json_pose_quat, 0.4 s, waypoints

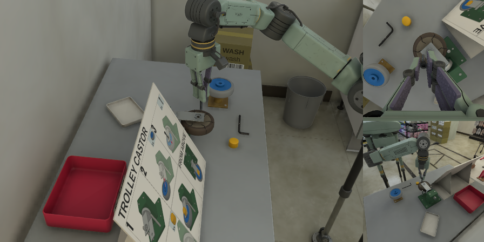R 725 133 999, -6 0 -100, 65 76 -4, 12. Base. Camera 658 1069 1653, 10 -77 -63, -99 -16 3
{"arm": {"position": [0.725, 0.133, 0.999], "rotation": [0.031, -0.347, -0.937, 0.009], "gripper": 0.012}, "base": [0.000, 0.000, 0.000]}

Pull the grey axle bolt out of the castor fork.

{"arm": {"position": [0.712, 0.055, 0.948], "rotation": [0.192, -0.200, -0.960, -0.025], "gripper": 0.000}}
